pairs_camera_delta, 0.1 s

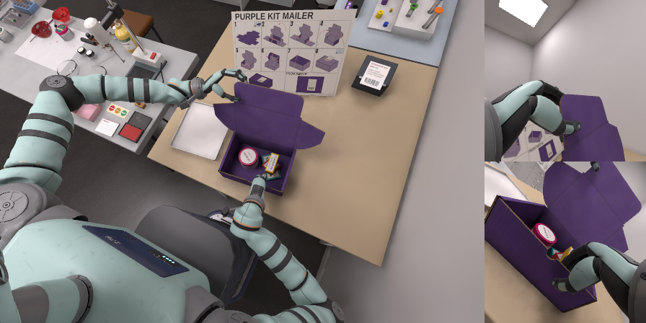R 61 83 758, 20 9 98, 27 -96 3, 19, tips 13 23 105, 18 56 105, 3 54 105. L -4 -208 642, 90 43 9, -42 79 44, 36, tips 13 -15 105, 17 -64 105, 3 -63 105. Base. Camera 1623, -13 -32 -94

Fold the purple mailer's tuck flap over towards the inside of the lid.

R: position x=+1 y=+0 z=+1 grip=-8 thumb thumb_x=+0 thumb_y=+4 thumb_z=+0 index index_x=+0 index_y=-4 index_z=+0 middle middle_x=+0 middle_y=-5 middle_z=+0 | L: position x=-4 y=+11 z=-1 rotation rx=+19.6 ry=+7.8 rz=-0.5 grip=+1 thumb thumb_x=-1 thumb_y=+0 thumb_z=+0 | base forward=+0 left=+0 turn_left=+0.0
